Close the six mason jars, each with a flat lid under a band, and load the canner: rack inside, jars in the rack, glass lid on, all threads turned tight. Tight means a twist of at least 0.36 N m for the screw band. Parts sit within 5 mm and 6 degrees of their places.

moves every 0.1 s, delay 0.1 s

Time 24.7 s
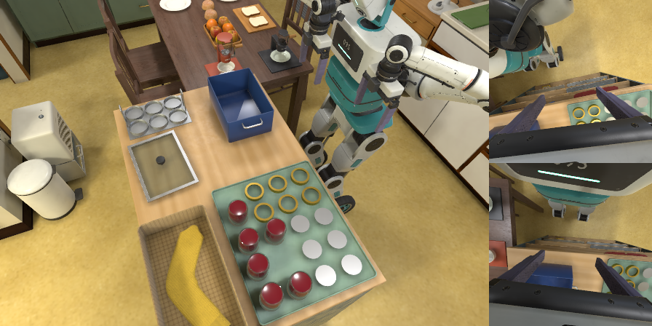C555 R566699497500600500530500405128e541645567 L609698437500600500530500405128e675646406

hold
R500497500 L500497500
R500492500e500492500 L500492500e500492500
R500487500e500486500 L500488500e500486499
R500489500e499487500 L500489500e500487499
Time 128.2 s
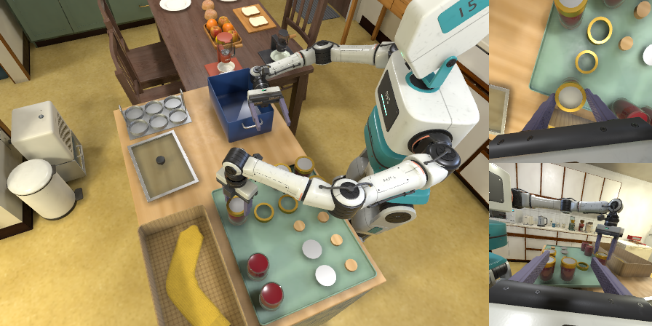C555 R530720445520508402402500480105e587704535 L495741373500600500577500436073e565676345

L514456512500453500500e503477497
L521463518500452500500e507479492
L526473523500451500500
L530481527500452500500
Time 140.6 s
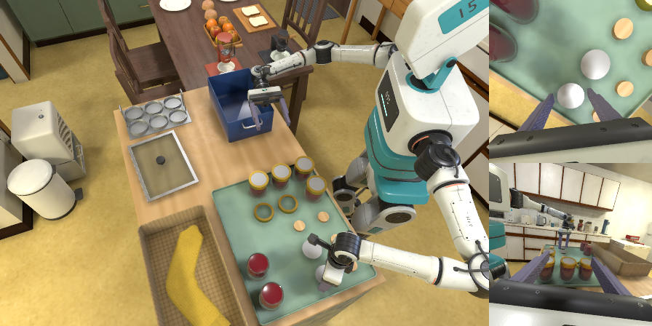C555 R530720445519509402402500481105e587705536 L567761320500600500541500591084e637681297

hold
hold
hold
hold
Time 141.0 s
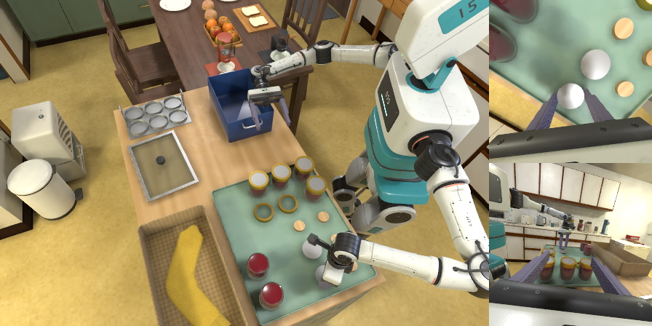C555 R530720445519509402402500481105e587705536 L567761320501600500542500591066e637681297

L499498499
L496486498500497500494
L490472497500492500500
L475464491500480500500
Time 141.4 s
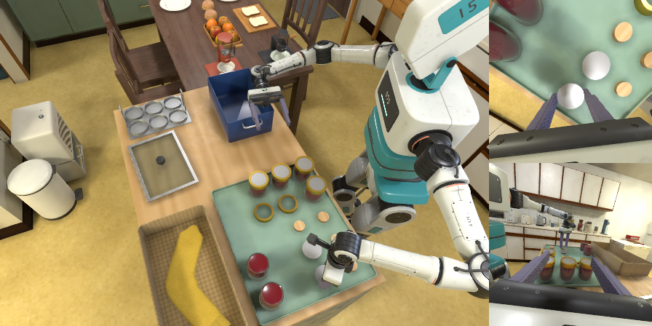C555 R530720445519509402402500481105e587705536 L566757319500600500538500592065e637681297

L459463484500467500500
L447469481500458500500
L441475479499453500500e447491511
L440479477499451500500e445488516
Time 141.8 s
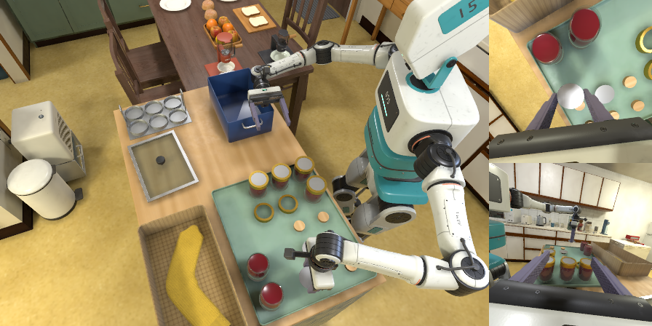C555 R530720445519509402402500481105e587705536 L547742312501600501486499599065e623680298

L442482477498453500500e444487521
L451485481498461501500
L464489486498472501500
L481494492498485501500
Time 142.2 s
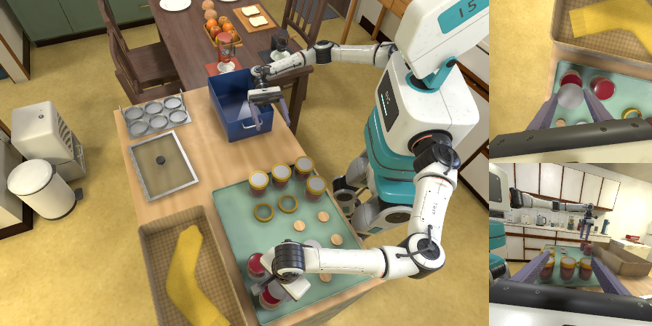C555 R530720445519509402402500481105e587705536 L526735305501600502433500574065e600675307

hold
hold
hold
L500501499500500500500
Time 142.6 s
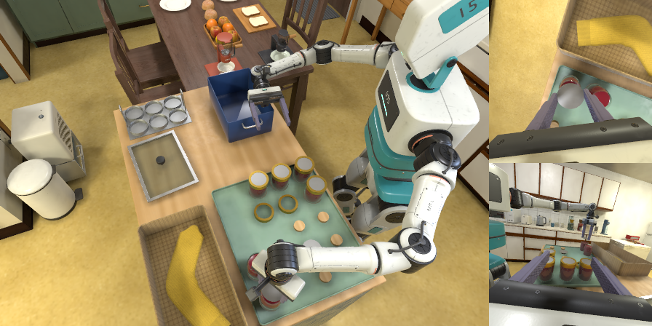C555 R530720445519509402402500481105e587705536 L521734303500600500424500565065e595674310

hold
L500505499
L500512499
L500517498
L500518499
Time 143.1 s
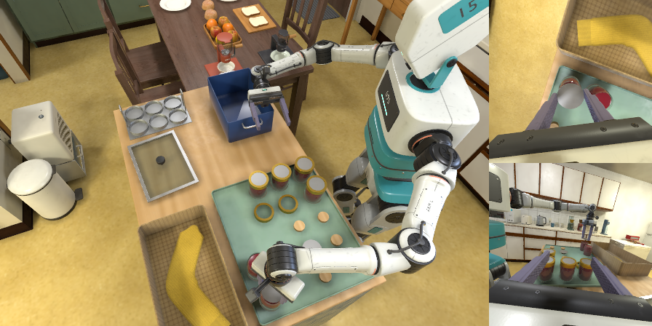C555 R530720445519509402402500481105e587705536 L521736302500600500424500565065e595675310

L501513500
L500506500
L500501500500500501511
hold
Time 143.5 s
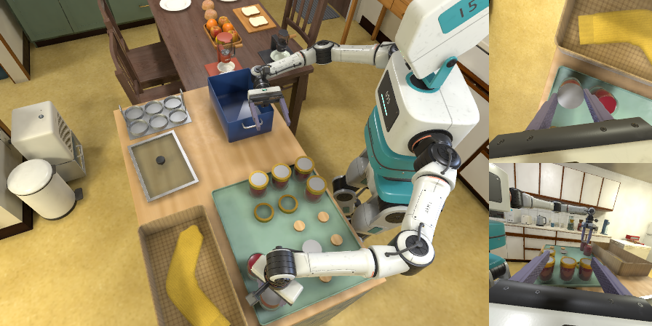C555 R530720445519509402402500481105e587705536 L521742302500600500424500565065e595676309

L500500500
hold
hold
hold
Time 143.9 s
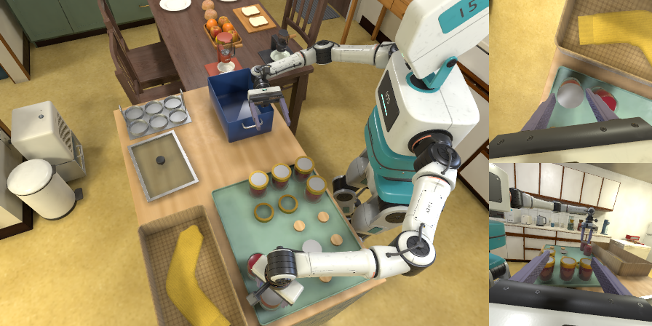C555 R530720445519509402402500481105e587705536 L521742302500600500424500565076e596676309

L501495502
L501486505
L504483516
L508489532500499500500
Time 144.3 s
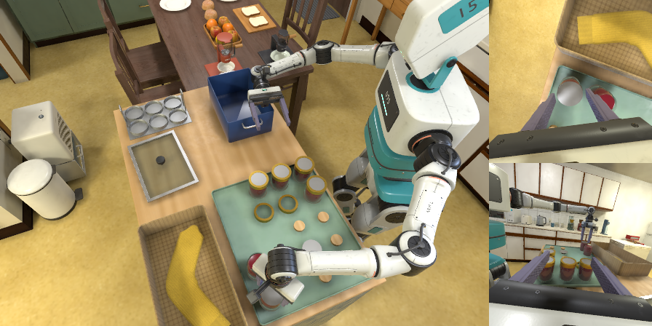C555 R530720445519509402402500481105e587705536 L521739303500600500424500565076e596676309

L512498545500499499510
L513506554
L515511559501499500500
L516513561501499500500e498500501
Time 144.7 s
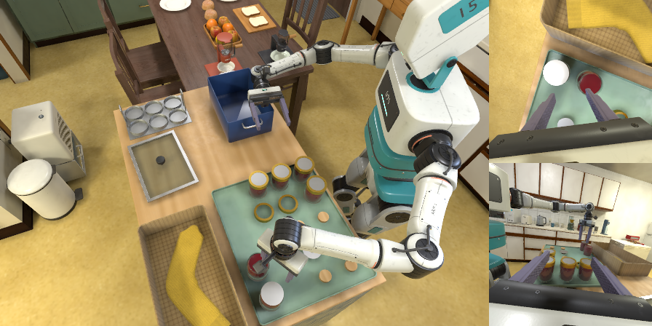C555 R530720445519509402402500481105e587705536 L526737321500600499423500564076e599676307

L516513561501499499500e493499504
L515513562e488499507
L515513561501499499500
L515512561
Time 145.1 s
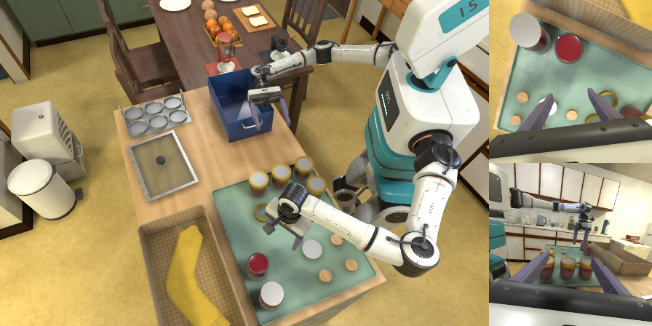C555 R530720445519509402402500481105e587705536 L533743348500600500422500563086e597676309

L515513560501499500500
L515514559
L513513551
L509513538e481500518
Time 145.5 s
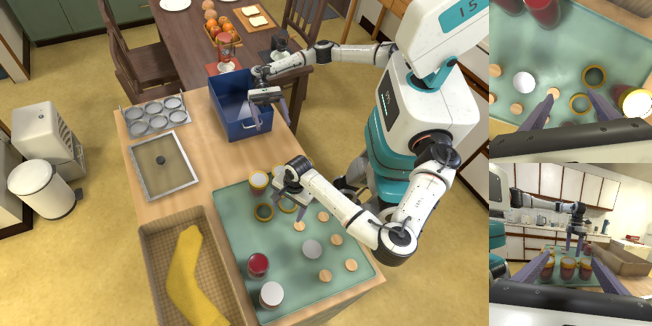C555 R530720445519509402402500481105e587705536 L539749374500600500422500562086e586677316

L506510523e488500512
L502504510
hold
hold
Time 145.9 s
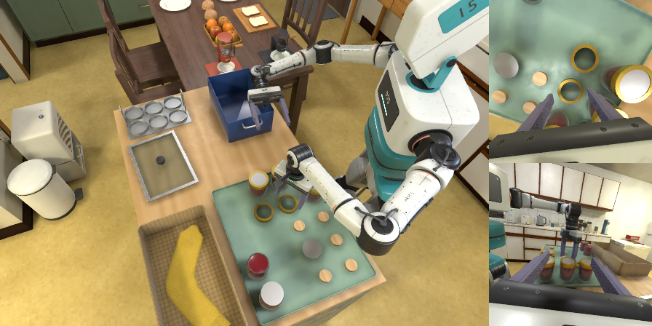C555 R530720445519509402402500481105e587705536 L542753386500600500422500562086e581678322

hold
L500511500
L500521500
L500524499
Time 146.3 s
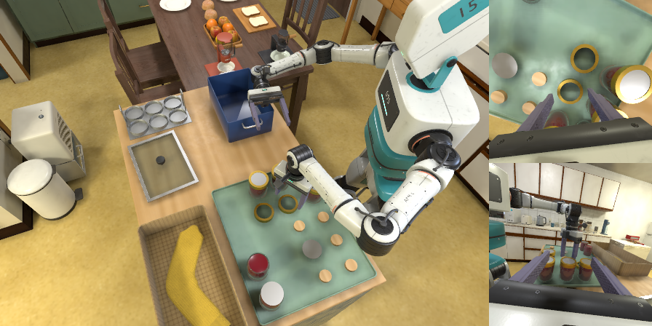C555 R530720445519509402402500481105e587705536 L542754386500600500422500562086e581678321

L500520499500499500500
L500513500
L500505500500500500481
L500501500
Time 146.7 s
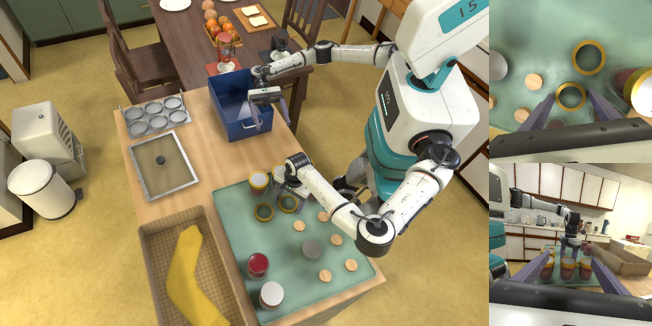C555 R530720445519509402402500481105e587705536 L542763386500600500421500561086e580682322

hold
hold
hold
hold
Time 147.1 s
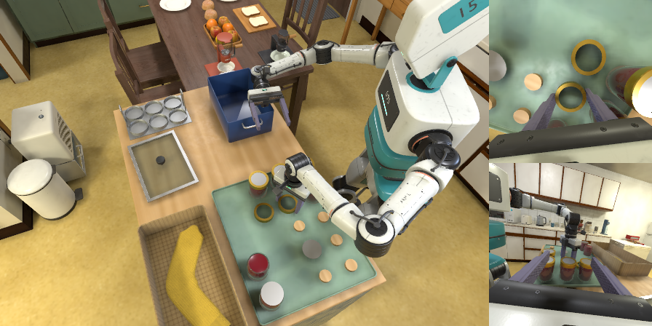C555 R530720445519509402402500481105e587705536 L542763386500600500421500562074e580682322

L500497500
L500485499500500500492
L499471497500498500500
L497461487500491500500
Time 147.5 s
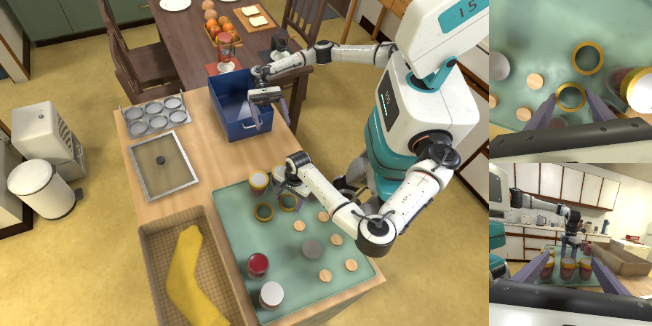C555 R530720445519509402402500481105e587705536 L542759385500600500421500561073e580681322

L494457475500483500500
L490465459500474499500
L487477446499465499500e524490481
L485487439499460499500
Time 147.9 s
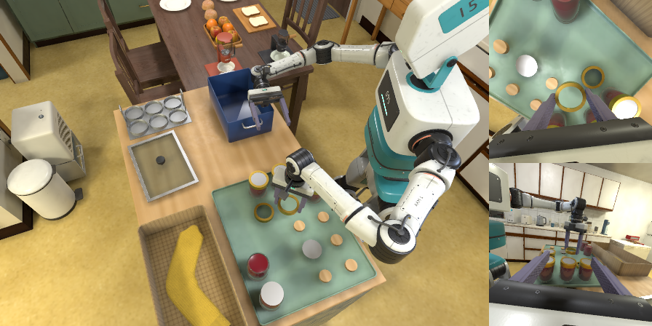C555 R530720445519509402402500481105e587705536 L539743372500600501406500534073e587676316

L484492436500458500500
L483494435499457500500
L484495435499457500500
L484495435499457500500
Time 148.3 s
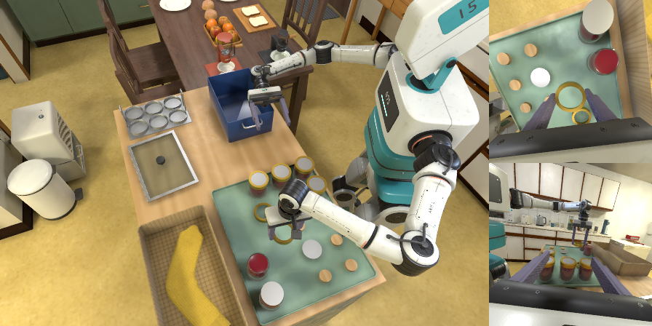C555 R530720445519509402402500481105e587705536 L531739344501600501405501470073e597675309

L483495435499457500500
L483495436498458500500
L484495439498460500500e495495504
L487496450499467500500
